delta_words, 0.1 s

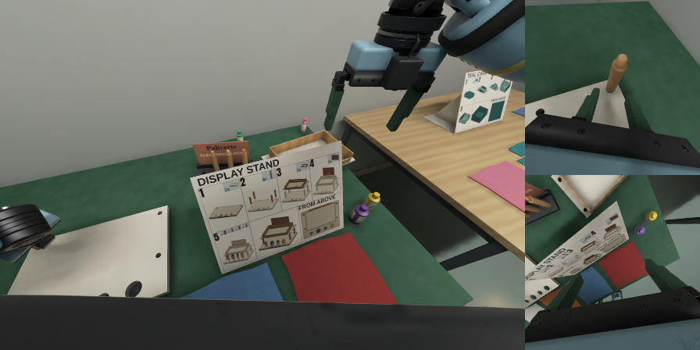R 185 177 292, 0 100 0, 100 0 -2, 110. L -638 481 192, -69 71 15, 21 0 98, 46. Base. Camera 1371, 0 74 67, 100 0 0

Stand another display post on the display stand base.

R right 0 L right 21 up 17 away 8 tipnear 2 cw 4 tipright 3 B500500500
